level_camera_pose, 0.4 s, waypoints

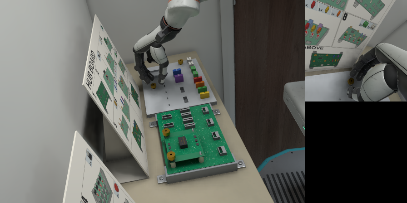R -80 518 884, 0 100 -1, -82 0 57, 25, tips 21 43 176, 34 90 178, 9 90 178, -14 57 94, -30 56 84. Camera 561, -10 57 82, 99 17 0
R480630471500600499418500557025t500500500i500500500m500500500r500500500l500500500

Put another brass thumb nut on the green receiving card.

R478635472500600499417500556025
